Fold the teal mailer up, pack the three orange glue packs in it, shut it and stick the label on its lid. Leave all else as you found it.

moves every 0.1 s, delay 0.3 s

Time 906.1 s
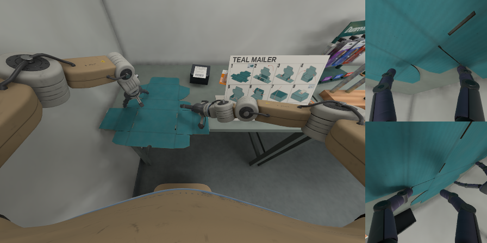C555 R506625351442558557421441480058t500463646i500537647e600570290 L432629374477586545420510440126t500575646i500426647e419544303 E500555

hold
Rt500491501
R499501497499499501500 L505498491
R499494497499498502500t500491501 L512491479
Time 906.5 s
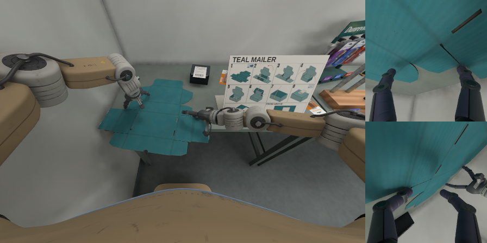C555 R507625344436555554426437477058t500463646i500537647e603571287 L433629373477586545420510441126t500574646i500426647e418544303 E500555

R500488498499497502500 L519487468500500498500t500496501
R501484501500496503500 L523490460498500500500
R502482504500496503500t500504500 L524496455497500501500t500502500e507491502
R503484507500497503500t500507499 L525498454497501501500t500503499e516485503
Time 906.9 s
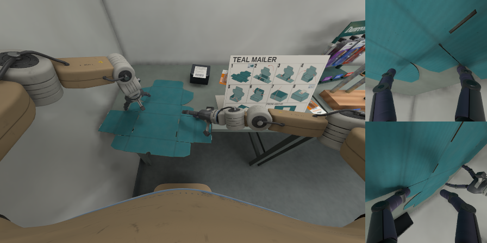C555 R507623343434555552427436476066t500455647i500537647e605570287 L437627365479586546420511441126t500572647i500426647e415542302 E500555

R504489511500498502500e500491504 L524499455497501502500e525481503
R505495514500498501500e498492504 L523499453497500502500e532479502
R505498515501498501500 L524499454497500502500e536477500
R506503514t500501500 L522500456496501502500e538481498
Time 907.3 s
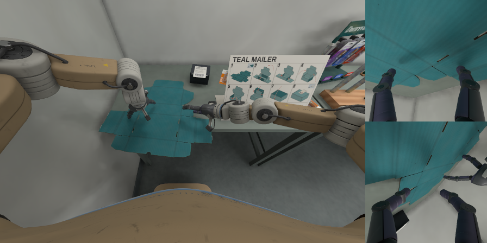C555 R508617347430552549431433473061t500460646i500537647e606566288 L447626348478588543419508442126t500574646i500426647e420536303 E500555

R505504514 L518504463496501502500e531492498
R505505514501499500500 L511512475497500502500e522506499
R504505514 L504515486500500499500
R505506514500499500500 L500513493503500495500
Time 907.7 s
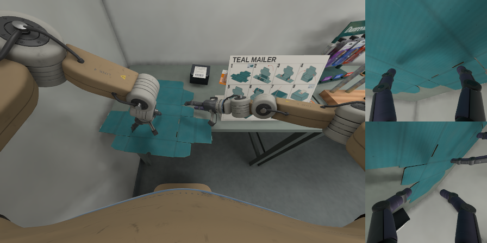C555 R510618353429551548432433471060t500462646i500537647e604565289 L456627331476589540418504443126t500574646i500426647e434530303 E500555

R503502511 L498506495505501492500
R501501505 L498506495506501491500
R499500501501500500500 L498506495506502491500
L499506495505502490500t500501500
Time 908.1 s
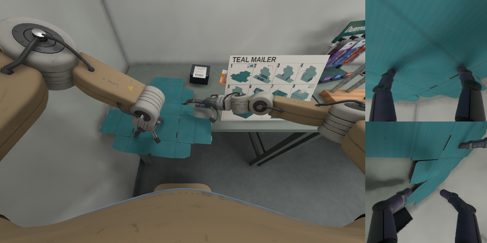C555 R512621359428551547433432469059t500462646i500537647e602566290 L457631328480588543418509443126t500574646i500425647e434532303 E500555

R492499500500498501500 L499505495504502492500
R480499502499493501500 Li500502500
R469499504500490501500
R466500504500489501500 Li500503501
